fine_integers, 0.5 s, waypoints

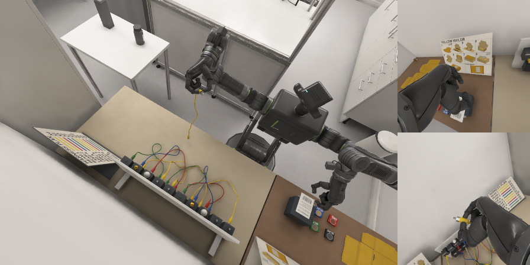R 477 -415 585, 66 65 -38, 70 -71 0, 2, tips 17 34 106, 18 57 108, 7 45 62, -10 43 56, -22 41 51. L 471 176 321, 16 -22 -96, -82 -58 0, 12, tips 17 -28 107, 17 -66 108, 6 -43 74, -10 -40 66, -21 -39 59. Base. Camera 848 -255 1105, -42 -16 -89, -51 85 9
47694,-41476,58502,-21287,-8804,-14358,153,1700,3447,10596,1845,5703,10782,673,4498,6238,-992,4304,5575,-2166,4132,5112,47123,17608,32109,26571,-13745,3744,1178,1710,-2798,10657,1733,-6629,10762,646,-4324,7368,-986,-4029,6569,-2108,-3936,5926,0,0,0

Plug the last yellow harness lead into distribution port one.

47691,-41467,58510,-21291,-8807,-14356,0,1959,5303,9499,2252,3907,9547,675,4500,6229,-1023,4249,5587,-2104,4060,5128,47124,17606,32108,26567,-13743,3752,1241,1712,-2792,10659,1696,-6623,10804,645,-4411,7323,-996,-3964,6509,-2149,-3926,5854,7,2,0
